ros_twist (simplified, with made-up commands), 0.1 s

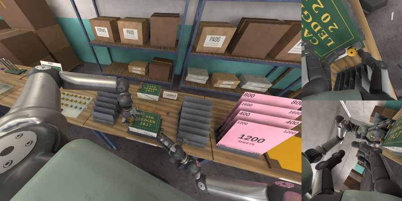R 344 70 192, 14 90 41, 42 32 -85, 32, tips 0 -27 146, 23 9 146, 0 23 147, -23 23 147. L 408 316 116, 0 0 -100, -90 43 0, 31, tips 0 25 145, 23 -100 132, 0 -24 146, -23 -100 131. Base. Camera 126 34 751, 60 27 -75, 41 -91 0

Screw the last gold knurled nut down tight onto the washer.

right_twist: {linear: {x: 0.000, y: 0.000, z: 0.000}, angular: {x: 0.00, y: 0.00, z: 0.00}}
right_gripper: {position: 0.032}
right_thumb: {thumb_x: 0.000, thumb_y: 0.000, thumb_z: 0.000}
right_index: {index_x: 0.000, index_y: 0.000, index_z: 0.000}
right_middle: {middle_x: 0.000, middle_y: 0.000, middle_z: 0.000}
right_ring: {ring_x: 0.000, ring_y: 0.000, ring_z: 0.000}
left_twist: {linear: {x: 0.000, y: 0.000, z: 0.000}, angular: {x: 0.00, y: 0.01, z: -0.11}}
left_gripper: {position: 0.023}
left_thumb: {thumb_x: 0.000, thumb_y: 0.000, thumb_z: 0.000}
left_index: {index_x: 0.000, index_y: 0.000, index_z: 0.000}
left_middle: {middle_x: 0.000, middle_y: 0.000, middle_z: 0.000}
left_ring: {ring_x: 0.000, ring_y: 0.000, ring_z: 0.000}
cmd_vel: {linear: {x: 0.000, y: 0.000}, angular: {z: 0.00}}
